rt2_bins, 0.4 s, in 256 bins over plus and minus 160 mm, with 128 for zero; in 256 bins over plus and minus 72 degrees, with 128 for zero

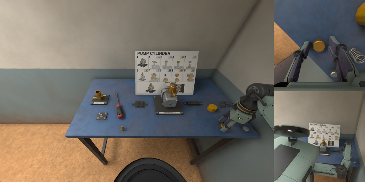R 635 -348 22, 0 0 -100, 95 -32 0, 46. Base. Camera 235 24 532, 70 21 -69, 29 -96 0

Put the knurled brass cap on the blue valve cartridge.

0 128 128 128 128 128 128 213 128 128 128
